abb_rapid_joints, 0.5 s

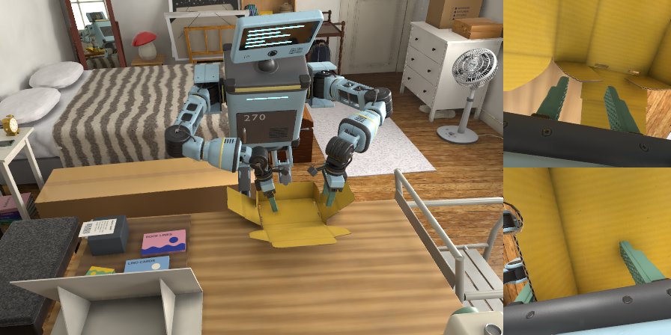R joints 104 24 -97 104 77 -67 -10, 444 -10 815, 3 25 -97, 100 3 4, 85. L joints 124 29 -106 77 107 -80 -45, 575 169 918, -9 -10 -99, -100 0 9, 49. Torso joints 408. Base. Camera 1683 -152 1767, -84 4 -54, 7 100 -3
T_ROB_R: MoveAbsJ [104.3,23.6,-97.1,104.4,76.5,-66.8,-9.8], vmax, fine, tool0;
T_ROB_R: g_MoveTo 84.9;
T_ROB_L: MoveAbsJ [124.3,29.2,-105.9,77.5,107.3,-79.6,-44.8], vmax, fine, tool0;
T_ROB_L: g_MoveTo 49.4;
Set_torso [407.9];
Set_base [0.0,0.0,0.0];

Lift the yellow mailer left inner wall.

T_ROB_R: MoveAbsJ [103.2,23.1,-97.3,102.4,78.5,-66.6,-11.8], vmax, fine, tool0;
T_ROB_L: MoveAbsJ [121.4,28.1,-107.9,76.7,106.3,-76.3,-45.0], vmax, fine, tool0;
T_ROB_L: g_MoveTo 88.4;
Set_base [0.0,-0.1,0.0];
